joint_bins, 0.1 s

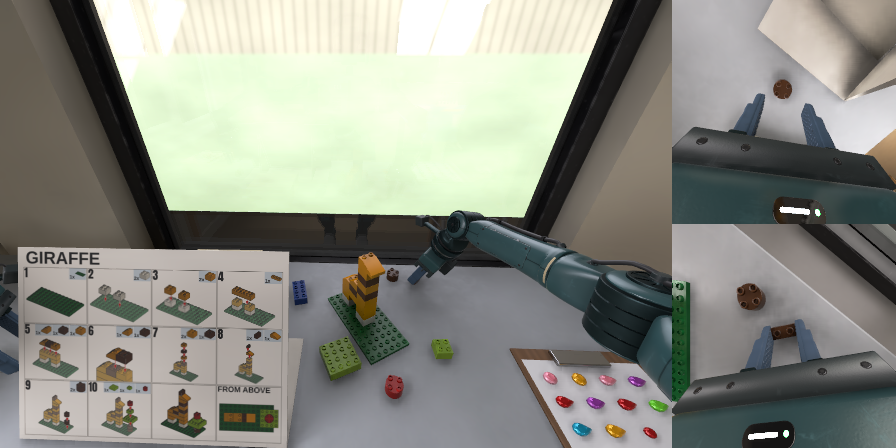R joints 77 22 -87 40 98 -59 -37, 678 -187 760, 27 30 -91, 77 -64 1, 30. L joints 88 87 -99 77 104 -76 -78, 390 570 815, 9 -18 -98, -91 -41 0, 51. Torso joints 303. Base. Camera 119 4 1254, 85 4 -52, 4 -100 0

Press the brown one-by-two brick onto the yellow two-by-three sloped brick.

133 135 126 140 128 125 134 0 128 128 128 128 128 128 128 119 128 128 128 128
